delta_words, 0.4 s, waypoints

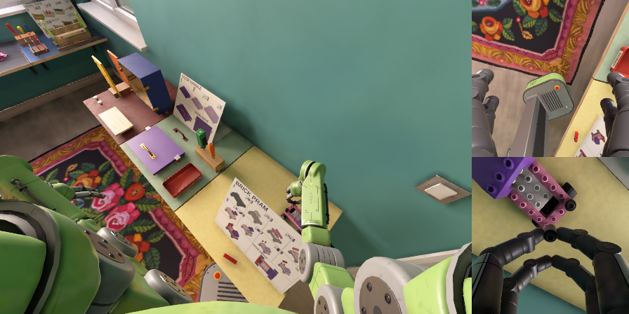R 282 845 340, 0 100 0, -99 0 12, 10, tips 18 -13 146, 18 14 146, -18 7 143, -18 -5 143. L -531 628 207, 0 100 0, 51 0 86, 126, tips 18 74 147, 18 -74 147, -18 -74 147, -18 74 147. Base. Camera 955, 0 82 57, 100 0 0

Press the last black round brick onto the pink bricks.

R down 26 away 8 tipaway 0 close 10t500511495i500482492m500493497r500509496 L left 1 cw 1 B500500500
